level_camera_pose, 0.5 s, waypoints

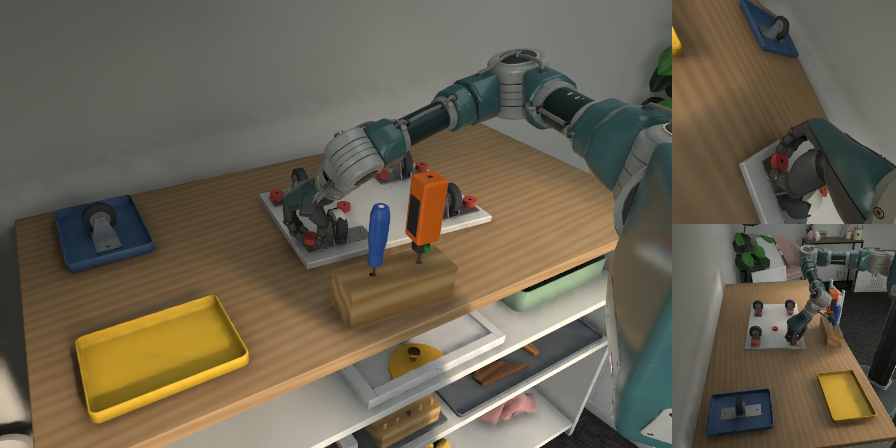R -34 516 771, 13 97 18, -83 1 56, 23, tips 17 29 124, 24 66 125, 7 67 125, -10 41 58, -21 40 53. Base. Camera 557, 1 54 84, 100 -3 0
R492629443513597518417501556023t500500500i500500500m500500500r500500500l500500500 B500500500

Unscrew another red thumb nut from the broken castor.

R492628443500598521400501497007t499523492i498486496m499487495r500502498l500500499
